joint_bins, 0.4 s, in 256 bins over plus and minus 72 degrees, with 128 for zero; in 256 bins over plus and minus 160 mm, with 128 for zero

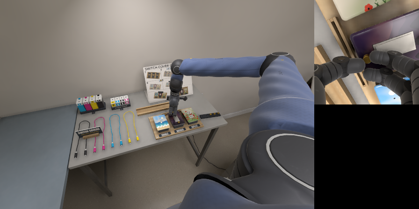R joints 78 70 -92 109 -78 -9 -12, 638 -502 922, 1 1 -100, -77 63 0, 1, tips 0 -14 159, 15 14 161, -15 5 157. Torso joints 817. Base. Head -32 43. Camera 127 -53 1637, 62 -38 -69, -53 -85 0

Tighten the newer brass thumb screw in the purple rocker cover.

126 128 130 127 127 128 199 0 128 128 128 128 128 128 128 128 128 128 128 128 128 128 128
